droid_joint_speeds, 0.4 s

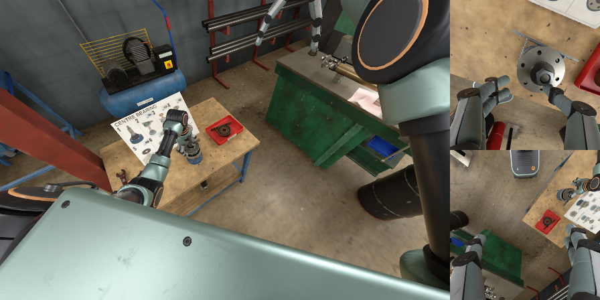R joints 113 -19 4 8 -115 -69, 624 -29 674, 0 0 -100, 0 100 0, 126, tips 0 -75 146, 12 74 147, -12 74 147. L joints 18 12 83 12 -100 158, 517 322 165, 1 0 -100, 94 -35 0, 54, tips 0 38 146, 12 -33 147, -12 -33 147. Torso joints 929. Base. Camera 125 18 856, 52 13 -84, 24 -97 0

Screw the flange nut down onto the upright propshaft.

[-0.05, 0.00, 0.08, -0.01, -0.04, 0.00, 0.00, 0.000, 0.000, 0.000, 0.000, 0.000, 0.000, 0.000, 0.000, 0.000, 0.03, 0.17, -0.11, 0.16, 0.07, -0.05, 0.62, 0.000, -0.006, -0.001, 0.000, 0.000, 0.000, 0.000, 0.000, 0.000, 0.000, 0.000, 0.000, 0.000]
